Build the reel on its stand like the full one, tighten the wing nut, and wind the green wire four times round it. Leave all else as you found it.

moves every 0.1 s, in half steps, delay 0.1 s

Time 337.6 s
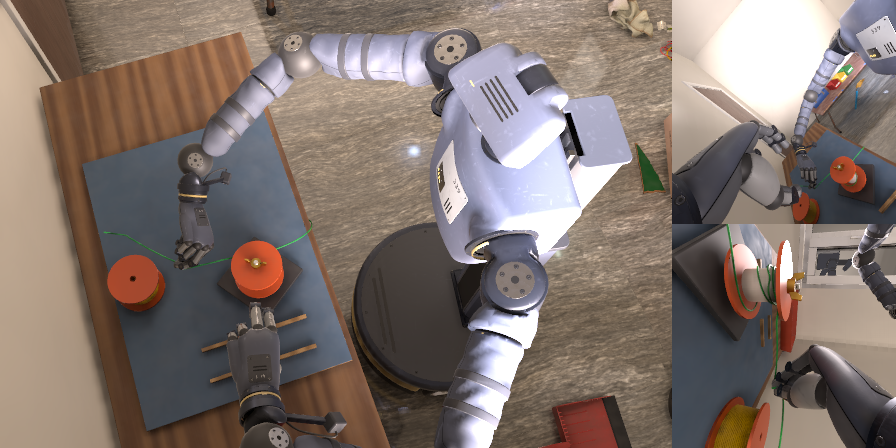C569 R420863370442561446562490422000t517545625i525551626m506547625r490543556l478542551e484815468 L471784312480587546502547412055t515488624i524418625m507418625r490460566l479461560e544793258

Rt499511496i497492497m499495497
hold
hold
hold
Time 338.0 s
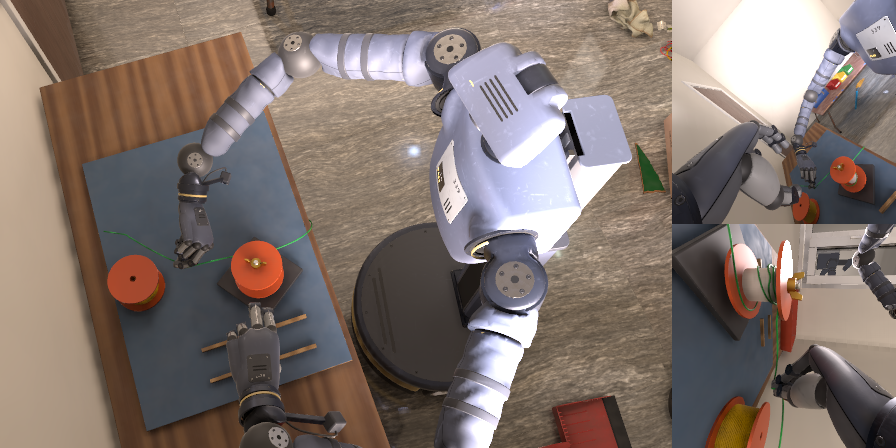C569 R419863370442561446562490422000t517544625i525550625m506547625r490543556l478542551e484815468 L471784312480587546502547412055t515488624i524418625m507418625r490460566l479461560e544793258

hold
hold
hold
hold
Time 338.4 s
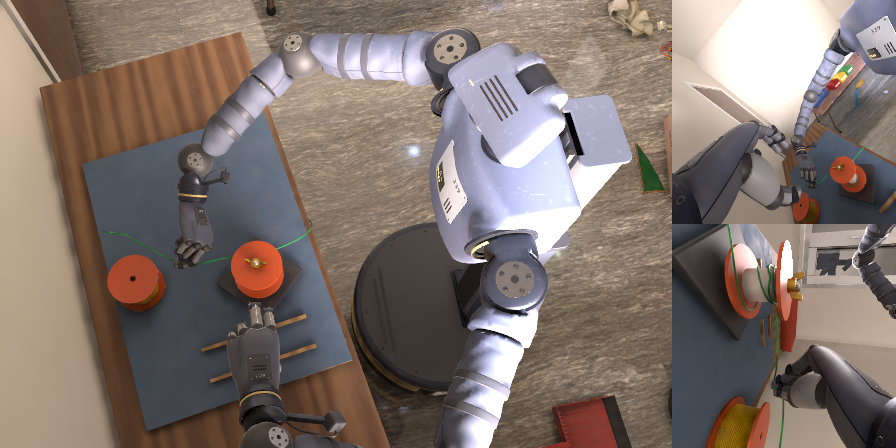C569 R419863370442561446562490422000t517544625i525550625m506547625r490543556l478542551e484815468 L471784312480587546502547412055t515488624i524418625m507418625r490460566l479461560e544793258

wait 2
Lt507497501i500496500m500499501
Lt532481498i501480498m500489501r500501508l500500501
Lt551458485i502460489m499466500r498488538l499499517
Lt548437467i502450478m498445489r493444553l492475541
Lt518430455i501463479m498443477r493401526l480432534
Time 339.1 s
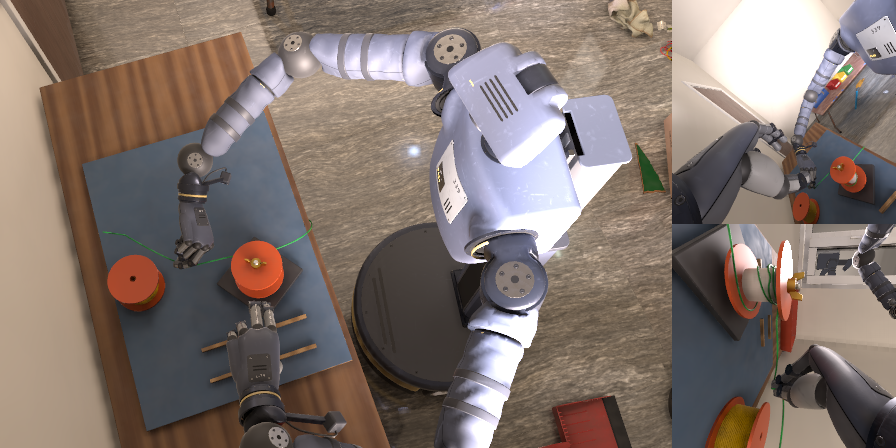C569 R419863370442561446562490422000t517544625i525550625m506547625r490543556l478542551e484815468 L471784312480587546502547412056t556463619i525389620m506396627r489458590l478462570e544793258

Lt489443461i500481485m499463477r495411499l481419507
Lt486470478i500494494m499489492r498450481l487447491
Lt494492494i499500500m500502501r500487490l497480488
Lt498508507i493523517m499526517r500505503l499498499
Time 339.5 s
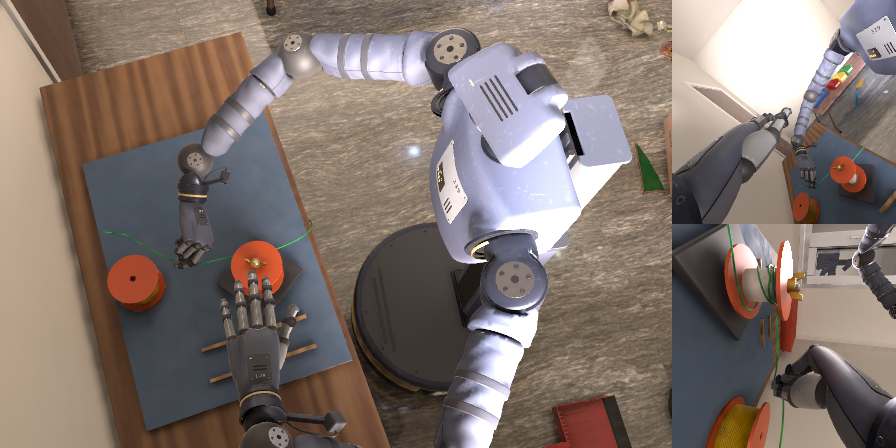C569 R419863370442561446562490422000t517544625i525550625m506547625r490543556l478542551e484815468 L471784313480587546502547412028t560398575i526361602m504351606r483361604l460384592e544793258

Lt492523513i490556527m499576512r502550517l502519511
Lt480536512i493580520m501594481r506590495l512562507
Lt468544500i498565507m503575454r507587459l518576477
Lt471537493i500537498r504550448l514555459
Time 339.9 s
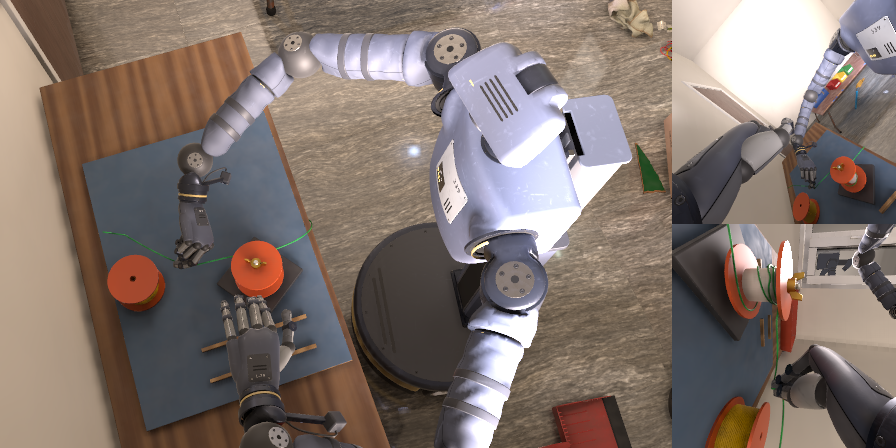C569 R419863370442561446562490422000t517544625i525550625m506547625r490543556l478542551e484815468 L471784313480587546502547412000t546425589i516425629m504440609r488432613l467424604e544793258

Li500513498m501508480l508519463
Lt492509498i500505499m500502493l503501484
Lt497502498i500502499m500501496r500500496l501500495
L502506508500496500500t498501499i501504499m500500497
